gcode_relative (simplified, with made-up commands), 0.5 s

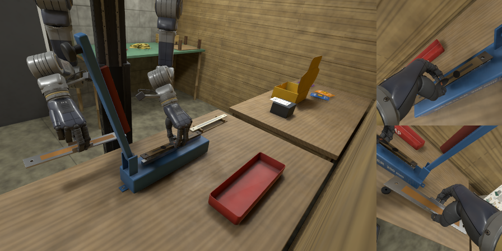R 406 -219 933, 0 0 -100, 97 26 0, 32, tips 16 22 125, 24 69 125, 6 69 125, -10 43 56, -22 42 51. L 460 83 894, 5 1 -100, -96 -26 -5, 19, tips 15 -25 124, 24 -59 125, 6 -59 125, -10 -41 57, -21 -41 52. Base. Camera 999 -230 1325, -72 48 -50, 50 86 10

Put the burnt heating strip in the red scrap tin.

T1 G91 G1 X0.0 Y0.0 Z0.0 A0.0 B0.0 C0.0 S16.7
T2 G91 G1 X-0.3 Y-1.0 Z7.4 A0.0 B0.0 C0.0 S4.6
T2 M100 (little) -0.5 -0.8 -0.9
